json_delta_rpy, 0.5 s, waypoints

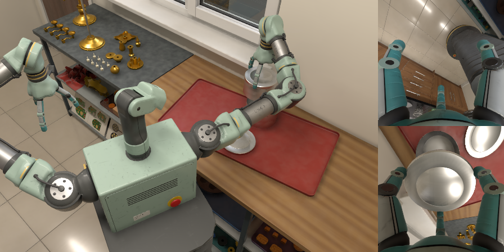R 334 -660 1033, 1 0 -100, 43 90 0, 136, tips 0 -78 147, 66 35 147, -66 35 147. L 412 184 1117, 0 0 -100, 0 -100 0, 142, tips 0 82 147, 71 -41 147, -71 -41 147. Base. Camera -542 122 1919, 61 -30 -73, -44 -90 0

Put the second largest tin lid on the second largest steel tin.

{"right": {"position": {"x": -25.2, "y": -13.6, "z": -20.2}, "rotation": {"roll": -0.2, "pitch": 0.2, "yaw": 0.0}, "grip": 0.85, "thumb": {"thumb_x": 0.0, "thumb_y": 29.9, "thumb_z": 4.6}, "index": {"index_x": -36.3, "index_y": -23.4, "index_z": 2.0}, "middle": {"middle_x": 36.2, "middle_y": -22.5, "middle_z": 2.0}}, "left": {"position": {"x": 0.4, "y": 1.0, "z": -0.4}, "rotation": {"roll": -0.1, "pitch": -0.1, "yaw": 0.0}}, "base": {"forward": 0.0, "left": 0.1, "turn_left": 0.0}}
